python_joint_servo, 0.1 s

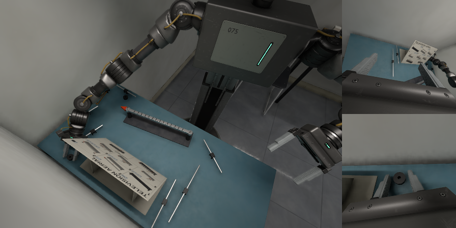R joints 28 41 -11 34 -31 3 -152, 624 -628 19, 79 1 -62, 1 -100 0, 45. L joints 74 58 -54 140 -65 -20 -32, 495 189 415, 60 -57 -57, -42 -82 38, 110. Torso joints 858. Base. Camera 745 -114 861, -55 -12 -83, -32 95 8
right.servo_j([0.488, 0.718, -0.193, 0.585, -0.546, 0.051, -2.646])
right.gripper.move(0.045)
left.servo_j([1.285, 1.009, -0.938, 2.449, -1.132, -0.349, -0.566])
left.gripper.move(0.110)
torso.move(0.858)
base.move(0.000, 0.000, 0.000)

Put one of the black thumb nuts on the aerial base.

right.servo_j([0.483, 0.718, -0.190, 0.597, -0.545, 0.044, -2.641])
right.gripper.move(0.005)
